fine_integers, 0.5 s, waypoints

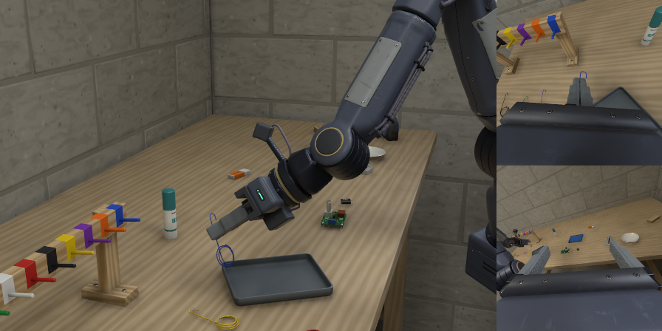R 324 -84 338, 44 87 -21, 84 -48 -24, 110. L 111 702 115, 36 72 -59, 72 -62 -31, 0. Camera -734 923 491, 91 -29 -30, -31 -95 -1
32361,-8428,33754,-17948,-8166,-12404,11000,11137,70237,11499,-22102,-8209,-8775,5

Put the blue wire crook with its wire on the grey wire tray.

32366,-8420,33756,-17940,-8163,-12406,11000,13022,63506,8633,-25753,-2261,-5406,0
